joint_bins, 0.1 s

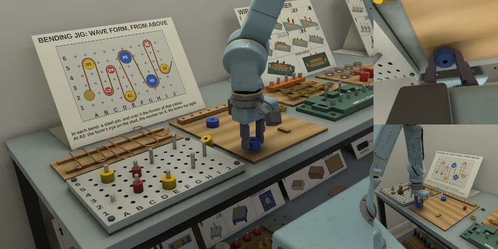R joints 7 23 26 139 -33 26 34, 374 83 31, -1 0 -100, 2 -100 0, 33. Torso joints 458. Camera -156 589 368, 78 -51 -37, -57 -82 -6

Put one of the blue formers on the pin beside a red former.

131 123 135 122 134 140 120 5 128
